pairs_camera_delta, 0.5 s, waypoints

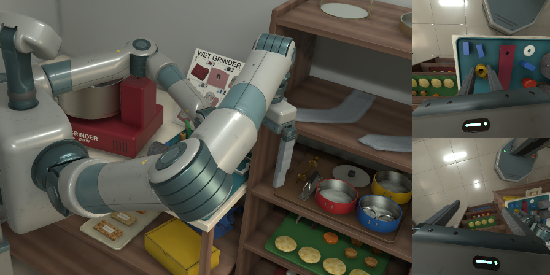R 110 58 1099, -7 84 53, -60 -46 66, 128. L -12 171 1579, -7 84 53, -92 -26 29, 32. Base. Camera 1012, 7 -84 -53

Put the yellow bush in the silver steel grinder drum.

R: position x=+0 y=+0 z=+0 | L: position x=+3 y=-41 z=-26 grip=-15 | base forward=+0 left=+0 turn_left=+0.0
